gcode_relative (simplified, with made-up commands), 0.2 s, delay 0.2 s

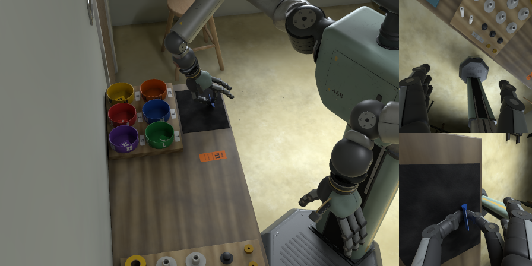R 159 -541 844, -35 22 -91, -78 47 41, 0, tips 0 -12 145, 23 78 145, 0 4 148, -23 77 145. L 448 186 1183, 0 0 -100, 0 -100 0, 126, tips 0 76 145, 23 -74 147, 0 -74 147, -23 -74 147. Base. Camera 1073 473 2172, -43 -51 -74, -76 65 0

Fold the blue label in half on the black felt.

T1 G91 G1 X-2.5 Y2.1 Z-0.2 A-0.1 B-0.3 C0.5 S0.0
T1 M100 (thumb) 0.0 -10.6 2.9
T1 M100 (index) 0.0 7.3 -3.2
T1 M100 (middle) 0.0 14.6 6.0
T1 M100 (ring) 0.0 9.2 -4.6
